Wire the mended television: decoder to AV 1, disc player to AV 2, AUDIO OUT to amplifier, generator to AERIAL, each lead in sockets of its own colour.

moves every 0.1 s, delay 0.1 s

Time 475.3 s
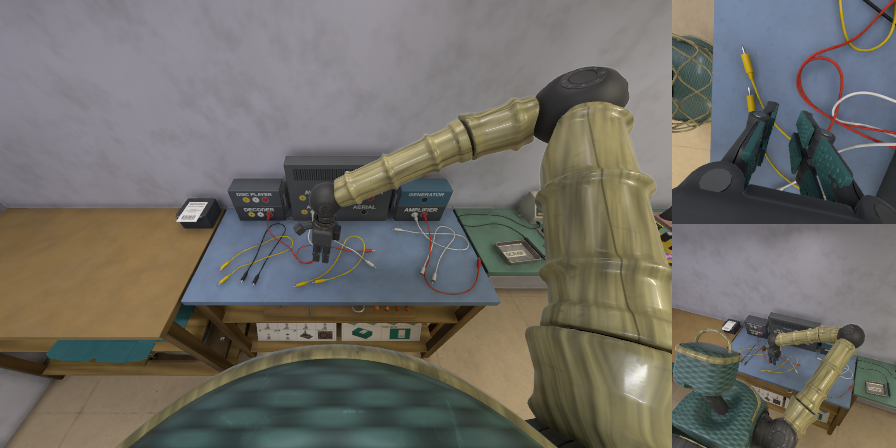C546 R487647357490600500500500600026e598532351 E500546

R501513474500478500500e498508503
R500507486500487500500
R500503494
R500501499499499500500
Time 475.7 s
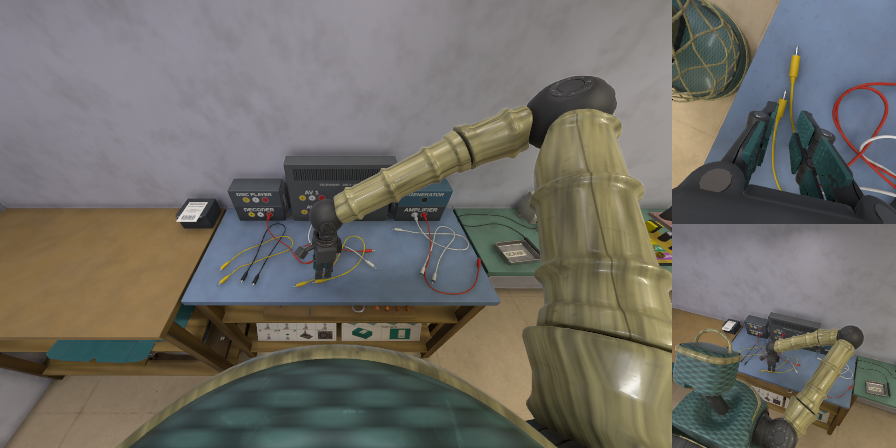C546 R487651350491600498477500597026e597534353 E500546

R500500500
hold
R502504499500500500494
R507512497500499500500
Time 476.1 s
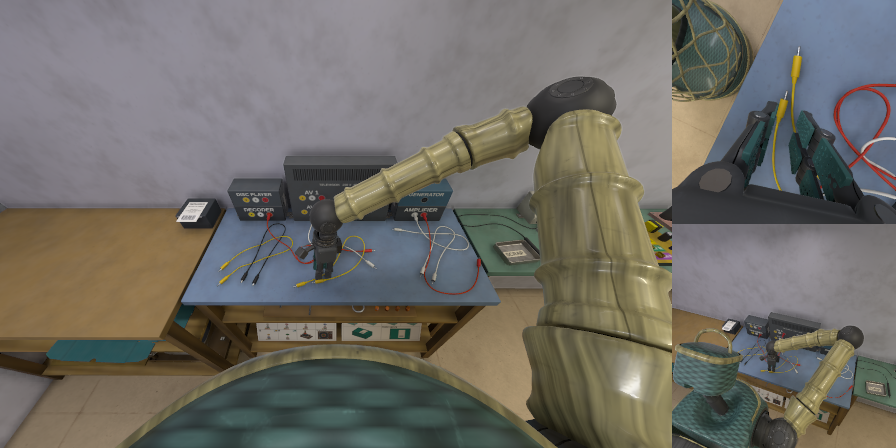C546 R488651350491600498477500597026e597534353 E500546

R509518497
R507520498500499500500e502513503
R504518498e500514504
R502515499e498509503
